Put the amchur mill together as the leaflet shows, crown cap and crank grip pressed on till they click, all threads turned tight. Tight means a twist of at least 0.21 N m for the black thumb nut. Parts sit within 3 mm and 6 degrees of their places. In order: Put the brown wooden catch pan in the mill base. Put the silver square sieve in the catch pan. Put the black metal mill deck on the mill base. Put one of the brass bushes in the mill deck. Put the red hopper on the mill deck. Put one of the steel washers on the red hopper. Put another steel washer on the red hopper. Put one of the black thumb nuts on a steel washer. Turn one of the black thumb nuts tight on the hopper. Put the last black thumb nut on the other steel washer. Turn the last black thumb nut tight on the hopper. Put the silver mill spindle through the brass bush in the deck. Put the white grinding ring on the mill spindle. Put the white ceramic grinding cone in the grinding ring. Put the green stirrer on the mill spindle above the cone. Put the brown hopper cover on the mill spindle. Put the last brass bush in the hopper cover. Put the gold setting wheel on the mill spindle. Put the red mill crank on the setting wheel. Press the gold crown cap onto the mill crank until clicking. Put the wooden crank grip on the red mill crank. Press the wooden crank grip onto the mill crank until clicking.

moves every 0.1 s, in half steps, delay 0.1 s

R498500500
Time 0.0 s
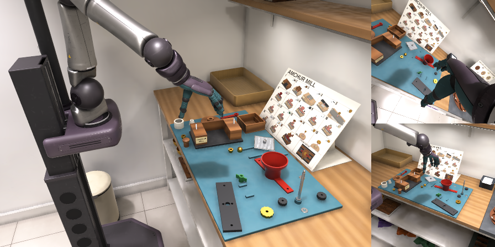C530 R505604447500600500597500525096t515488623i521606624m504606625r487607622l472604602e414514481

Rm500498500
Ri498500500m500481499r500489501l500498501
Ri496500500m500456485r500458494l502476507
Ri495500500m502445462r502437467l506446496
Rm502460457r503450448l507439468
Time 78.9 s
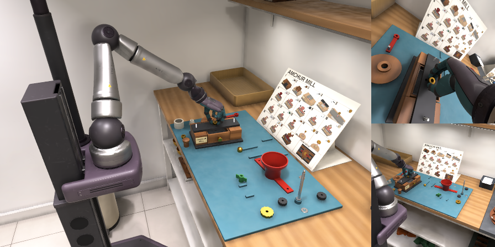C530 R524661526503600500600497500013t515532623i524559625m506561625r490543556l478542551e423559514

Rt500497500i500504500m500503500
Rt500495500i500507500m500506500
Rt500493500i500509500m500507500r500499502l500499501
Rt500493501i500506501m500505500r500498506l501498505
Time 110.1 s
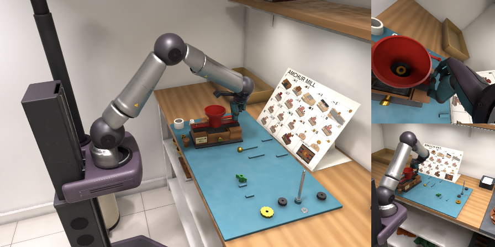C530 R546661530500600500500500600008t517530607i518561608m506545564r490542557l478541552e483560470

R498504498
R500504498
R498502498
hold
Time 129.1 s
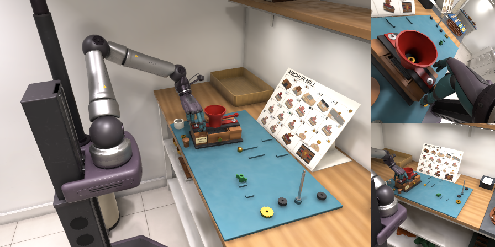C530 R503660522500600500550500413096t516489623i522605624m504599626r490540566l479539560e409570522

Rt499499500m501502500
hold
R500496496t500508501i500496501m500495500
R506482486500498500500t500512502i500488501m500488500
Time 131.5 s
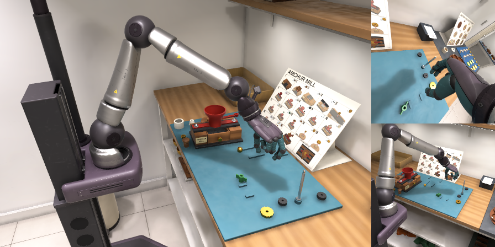C530 R560640436499600500582501443043t515518624i524575625m506576625r490540566l479539559e462548478

R550598422500488498500
R526628458
R510638482
R502620496
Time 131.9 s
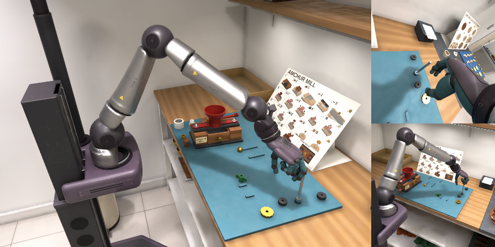C530 R570652422499600500586500449043t515518624i524575625m506576625r490540566l479539559e476554466

R498592500
R498558500
R498534500
hold
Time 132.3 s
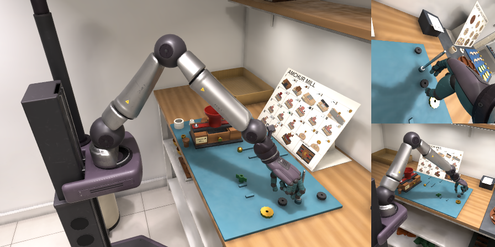C530 R571667421500600500586500450043t515518624i524575625m506576625r490540566l479539559e484560463

R498506500
hold
hold
hold
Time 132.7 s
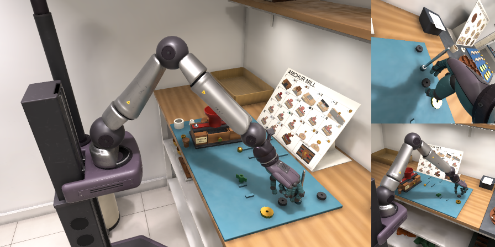C530 R571670421500600500586500450043t515518624i524575625m506576625r490540566l479539559e485561463

hold
hold
R498498502
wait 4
R496518500
R496534500
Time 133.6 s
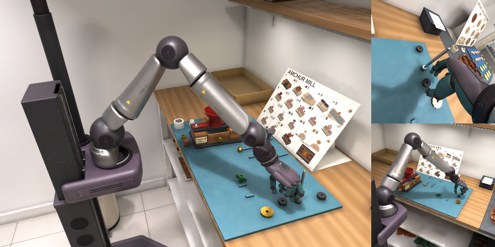C530 R571670421500600500586500450043t515518624i524575625m506576625r490540566l479539559e485561463

R496546500
R498544498
R498530500
hold
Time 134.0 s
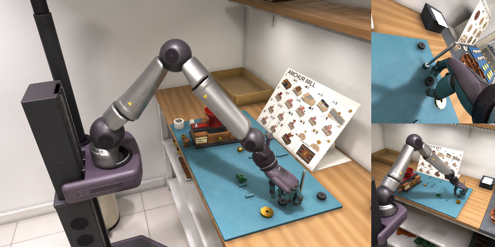C530 R570676421500600500586500450043t515518624i524575625m506576625r490540566l479539559e488564462

hold
Rt500505500i500495500m500495500
hold
Rt500505500i500495500m500495500
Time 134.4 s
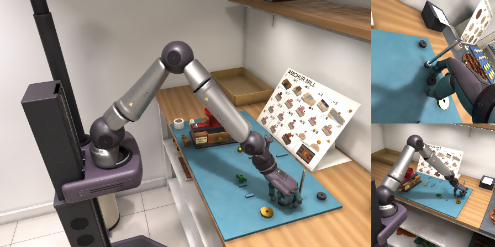C530 R570678421500600500586500450041t515519624i524574625m506575625r490540566l479539559e489565462

Rt500504500i500495500m500495500
Rt500504500i500495500m500495500
Rt500504500i500495500m500495500
Rt500504500i500494500m500495500
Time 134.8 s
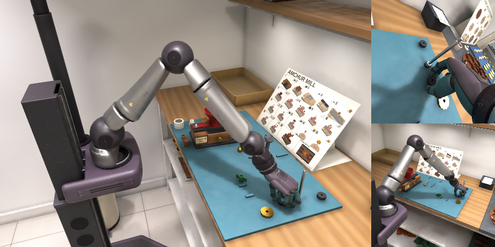C530 R570678421500600500586500450028t515525624i524567626m506568625r490540566l479539559e489565462

Rt500499500i500494500m500495500
Rt500504499i500498499m500499499
Rt501511497i499497498m500498498r500500498l500500498
Rt502518496i499496498m500496498r500500497
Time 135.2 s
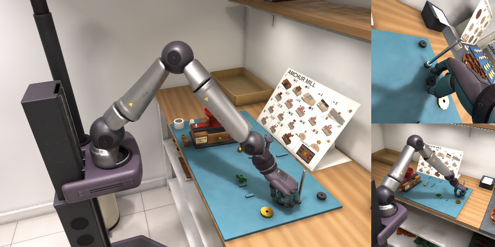C530 R570678421500600500586500450024t515524625i524563626m506564626r490540566l479539559e489565462

Rt501515496i499494498m500495498l500500497
Ri499492498m500493498r500500497
Rr500500497l501500498
Rr500500497l501501498
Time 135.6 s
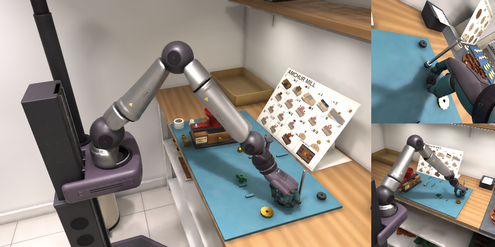C530 R570678421500600500586500450022t515528624i524565625m506565625r490540563l479540556e489565462

hold
Rr500500497l500500498
hold
Rt502513497r499501497l500500498
R498496498
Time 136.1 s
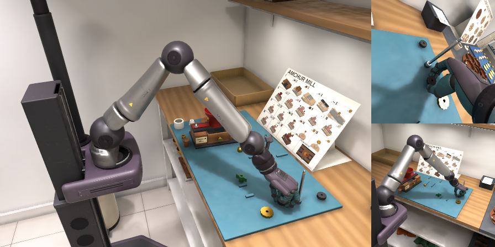C530 R570678421500600500586500450022t515528624i524565625m506564625r491540559l479540553e489565462

R498480498
R498456498r500501499l500501499
R498422500
R498394502
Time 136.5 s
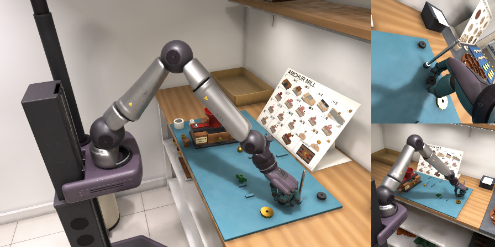C530 R570676421500600500586500450022t515527624i524564625m506564625r490541557l479541552e488563462

R498368506500496500500t501514496r500502499l500501499
R494356516500488500500
R488366546500472500500
R480390582502456500500
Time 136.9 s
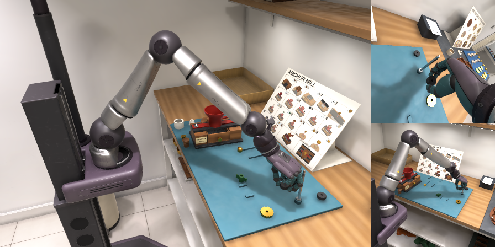C530 R570658422500600500587500451022t515527624i524564625m506564625r490543556l478542551e479556464

R472430618502442500500
R468462640500432500500
R464486652500424500500
R464498656500418500500
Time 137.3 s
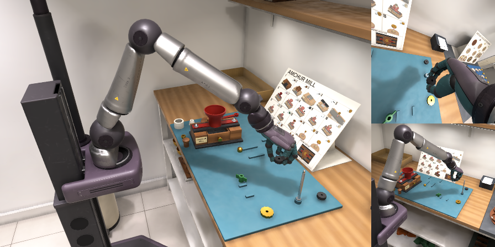C530 R567644437500600500597500476022t515528624i524565625m506564625r490543556l478542551e466547460

R464502656500414500500e476490456
R464504656502412500500e490498458
R464504656502410500500
R464504656502410500500
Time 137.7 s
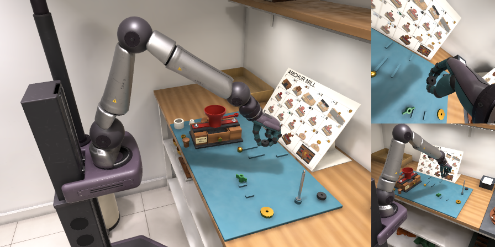C530 R561644462500600499598500521022t515528624i524565625m506564625r490543556l478542551e461544454

R464504656502410500500
R464504658502410500500
R464504658502412500500
R464506658502414500500
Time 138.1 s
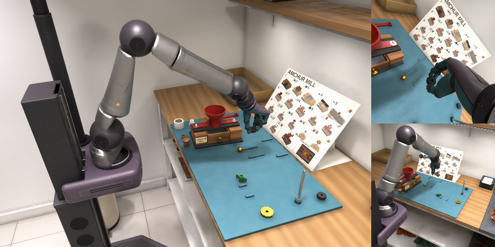C530 R556645486500600499576501565022t515528624i524565625m506564625r490543556l478542551e464546449

R464506658502418500500
R466506656502424500500
R466512648502434500500
R470518632502446500500
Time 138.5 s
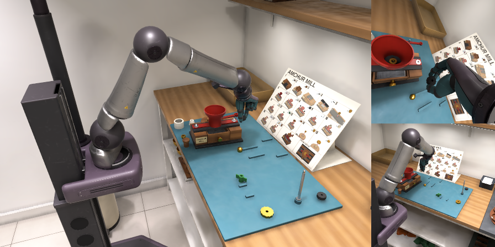C530 R550646511500600499540501592022t515528624i524565625m506564625r490543556l478542551e473551451

R476532594502462500500
R484542556502478500500
R492536522
hold
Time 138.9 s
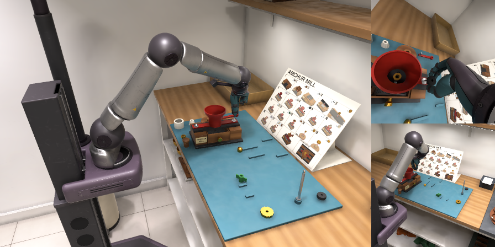C530 R546650529500600500516500599022t515528624i524565625m506564625r490543556l478542551e481557455

hold
hold
hold
hold
hold
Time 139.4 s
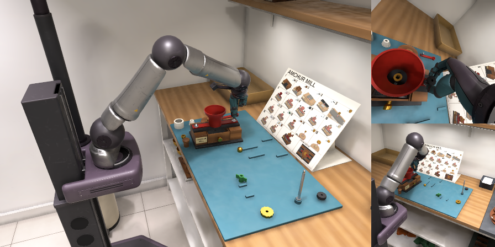C530 R546653530500600500515500599022t515528624i524565625m506564625r490543556l478542551e483559456

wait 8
R498500498
R498502498
R498504498
R498506498
R498506498
R498506498
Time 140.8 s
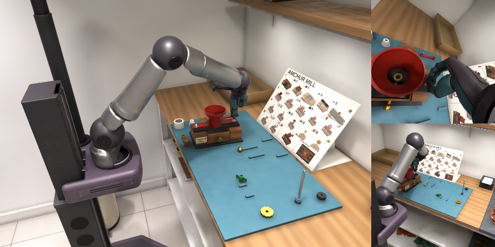C530 R546654530500600500515500599022t515528624i524565625m506564625r490543556l478542551e483559456

R498506500
R498506500
R498506500
R498504498
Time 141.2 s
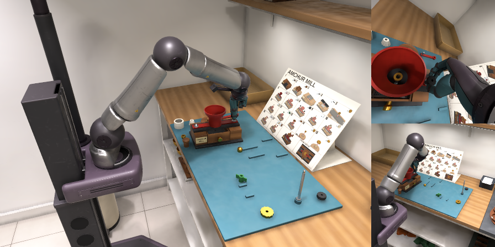C530 R546655530500600500515500599022t515528624i524565625m506564625r490543556l478542551e484560456

R498504498
hold
R498502498
R498504498
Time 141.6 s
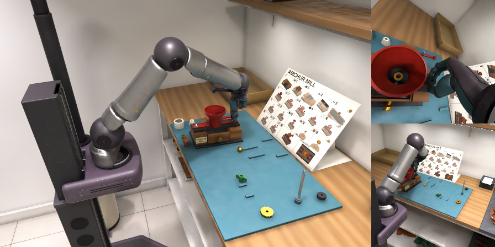C530 R546656530500600500515500599022t515528624i524565625m506564625r490543556l478542551e484560456

R498506498
R498506498
R498506498
R498506498
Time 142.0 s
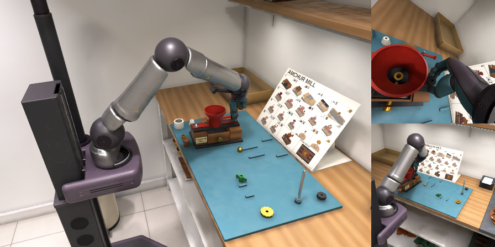C530 R546657530500600500515500599022t515528624i524565625m506564625r490543556l478542551e485560456

R498506496
R498508498
R498498498
hold
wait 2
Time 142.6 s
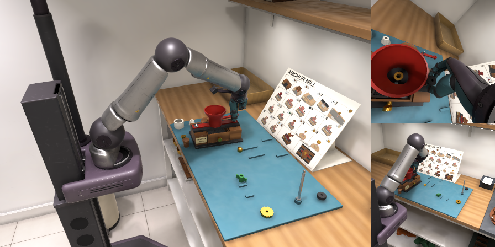C530 R546657530500600500515500599022t515528624i524565625m506564625r490543556l478542551e485561456

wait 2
Rt502511498i499494498m500495498
Rt501504499i499498499m500498499
Rt500499500i500501500m500501500
Rt500497500i500503500m500503500
Rt500496500i500504500m500504500
hold
Rt500499500m500503500
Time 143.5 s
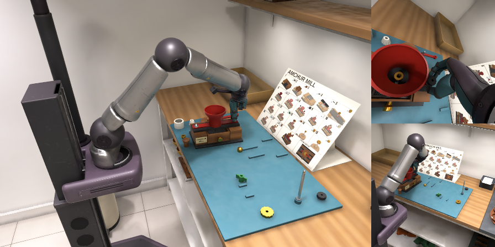C530 R546657530500600500515500599030t515524624i524569625m506568625r490543556l478542551e485560456

Ri500501500r500499502l500499501
R500498498498500502500r500498506l501498505
R504498500488500516500r500498505l500498504
R506498504478500532500r500497504l501498506
R508502512476500532500r500498503
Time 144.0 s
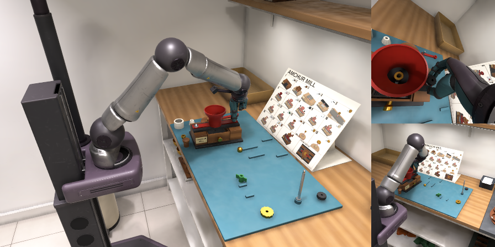C530 R546657530498600499515501599032t515524624i524570625m506570625r490541561l478540555e485561457

R504508518r500499503l501500504
R492508518l500500502
R480504520r500500502
R476500526r500501501
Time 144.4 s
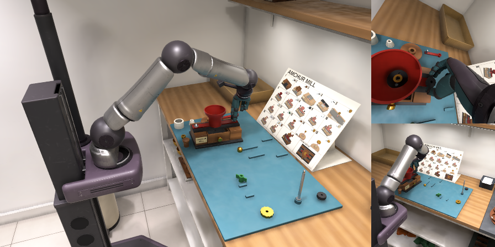C530 R546658532485598488514514598035t515521624i524570625m506570625r490539564l479539559e489565464

R478500534r500501501
R490500540t502507500
R504500540t502510499
R520498534t500513499
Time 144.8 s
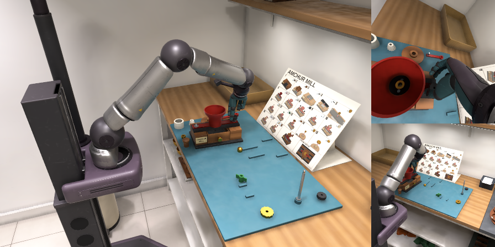C530 R543659535484598488514514598040t516515625i524570625m506570625r490540565l479539559e488565467

R532498522t496514498
R540498504t493511498
R540500488t491504499
R530500474t493500500
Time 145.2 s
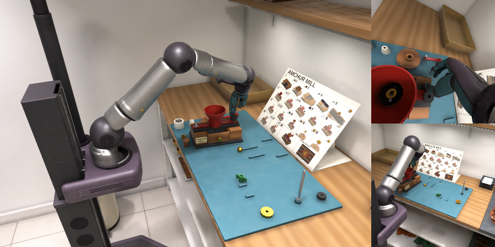C530 R547659541484598488514514598025t519530623i524570625m506570625r490540565l479539559e490568470

R518498466t496497500
R504498462t498494501
R490498462t500494501
R478498468t502493501
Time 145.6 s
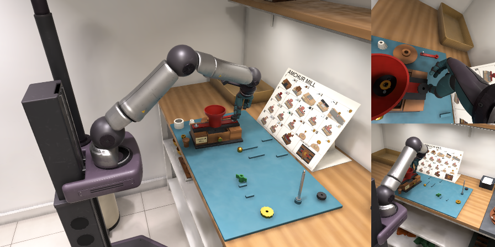C530 R551659536485598488514514598025t511530623i524570625m506570625r490540565l479539559e492569468

R466498478t504492502
R460498492t506492502
R458498506t507495501
R464498522t508499500
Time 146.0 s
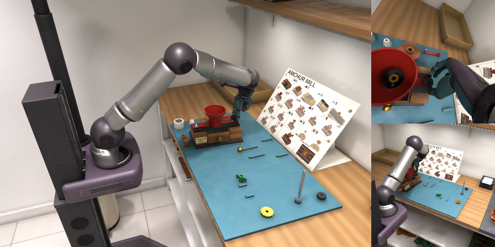C530 R548659532485598488514514598034t510521624i524570625m506570625r490540565l479539559e490566465

R474498534t507502500
R490498540t505506500
R506498536t502507500
R520498530t499509499
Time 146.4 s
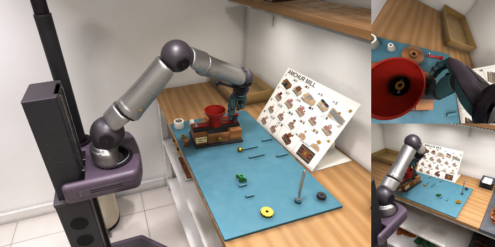C530 R543659536485598488514514598039t519516625i524570625m506570625r490540565l479539559e488565467

R530498520t496509499
R538500506t494508499
R540500490t492504499
R532502474t490500499
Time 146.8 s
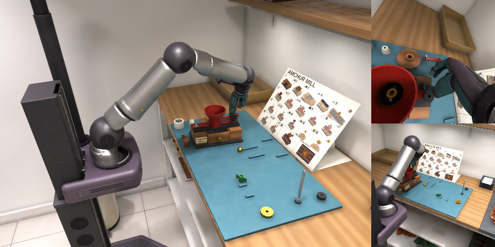C530 R546658541484598488514514598029t523527624i524570625m506570625r490540565l479539559e490568470

R522500462t491497500
R506500458t493494501
R492500458t496491501
R476500466t498490502
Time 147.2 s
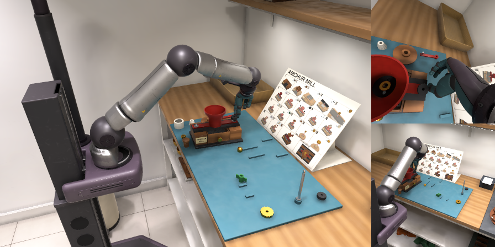C530 R551659537485598488514514598024t512531623i524570625m506570625r490540565l479539559e492569468

R466498476t501491501
R462498492t503494501
R462498506t506497501
R470498520t506500501
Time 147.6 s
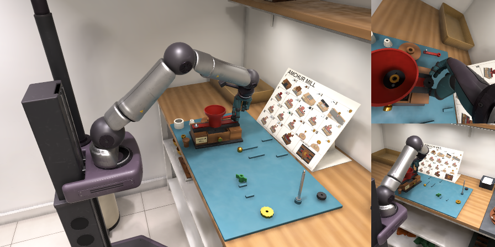C530 R547659532485598488514514598036t510520624i524570625m506570625r490540565l479539559e490566465

R478500532t506503500
R490500538t506506500
R504498538t504509499
R520498530t501512499
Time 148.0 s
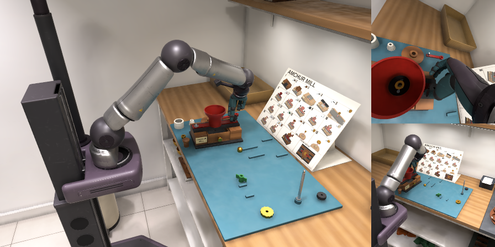C530 R543659536484598488514514598042t516513625i524570625m506570625r490540565l479539559e488565466

R532498522t498514499
R540498506t495512499
R540500490t492507499
R532500474t491501499
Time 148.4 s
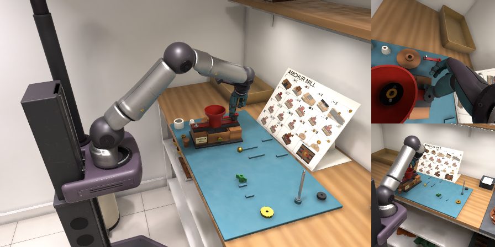C530 R546659541484598488514514598028t522528624i524570625m506570625r490540565l479539559e491568470

R522500462t492497500
R506498460t496495500
R492500460t498492501
R478500466t500491501
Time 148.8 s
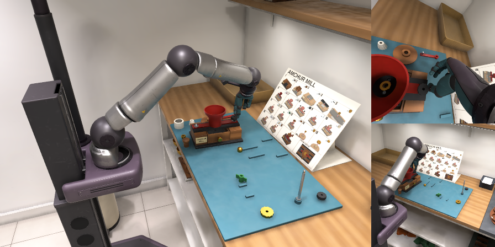C530 R551659537485598488514514598024t512532623i524570625m506570625r490540565l479539559e492569468

R466498478t502493501
R460498490t505493502
R458498506t507495502
R466498522t508498501
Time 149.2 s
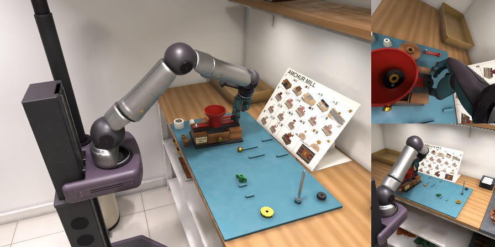C530 R548659532485598488514514598034t508522624i524570625m506570625r490540565l479539559e490566465

R476500532t508502500
R492500538t506505500
R506498538t504508500
R520498532t501510499
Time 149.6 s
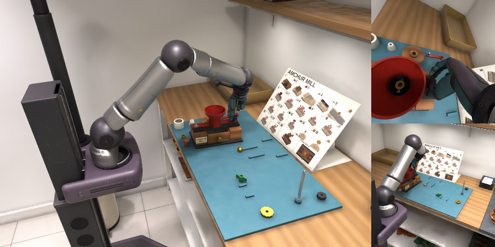C530 R543659536485598488514514598040t517515625i524570625m506570625r490540565l479539559e489565466

R532498522t498511499
R538498506t495510498
R540500490t493506499
R532500474t491501500
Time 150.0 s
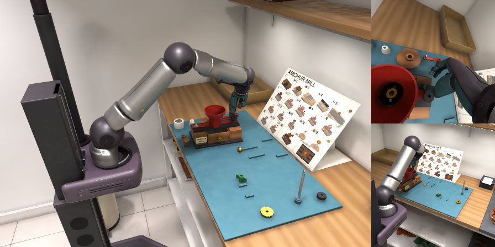C530 R546659540484598488514514598029t523527624i524570625m506570625r490540565l479539559e491568470

R522500464t491497500
R506500458t492494501
R494500458t495491501
R478500466t498489502
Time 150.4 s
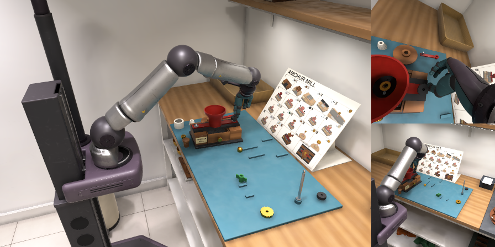C530 R551659537485598488514514598023t513533622i524570625m506570625r490540565l479539559e492570468

R468500476t501489502
R462500490t504491502
R460500506t506494501
R466498520t507498501
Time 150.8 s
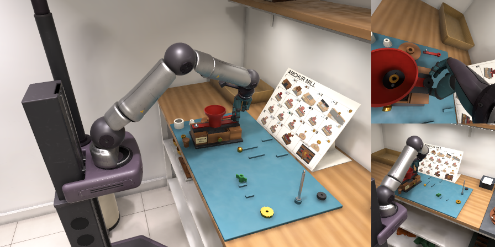C530 R548659532485598488514514598035t508520624i524570625m506570625r490540565l479539559e490566465

R478498532t506502500
R492498536t506505500
R506498538t504508499
R520498530t501511499
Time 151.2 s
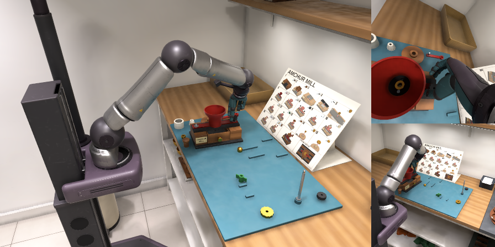C530 R544659535485598488514514598042t515514625i524570625m506570625r490540565l479539559e489565466

R532498524t498513499
R538498516t494512498
R536500508t492507499
R526500504t491502499
